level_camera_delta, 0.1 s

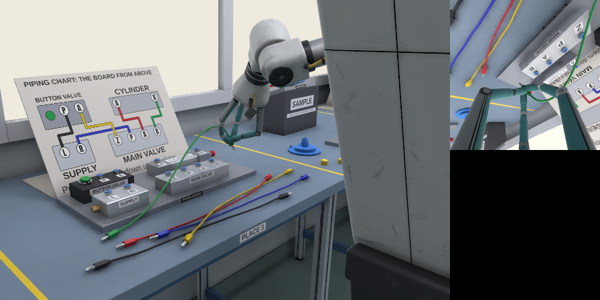R 19 274 1002, -25 82 52, -79 -48 38, 0, tips 0 -2 194, 9 2 198, -9 2 198. Base. Camera 1187, 0 29 96, 100 -1 0

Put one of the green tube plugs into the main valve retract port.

R489495501501515520518t500510496i474489487m525489488 B500500500
